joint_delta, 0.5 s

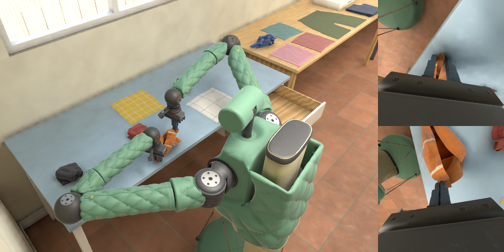R joints 118 35 -104 132 -71 78 0, 506 -35 913, -1 -1 -100, 100 4 -1, 1. L joints 96 55 -95 142 89 -77 16, 489 132 814, 5 -18 -98, 95 32 -1, 24. Torso joints 461. Base. Camera -353 895 2031, 48 -58 -66, -78 -63 -1

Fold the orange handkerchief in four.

R500500500500500500500499 L499500500500499501500494 B500500500
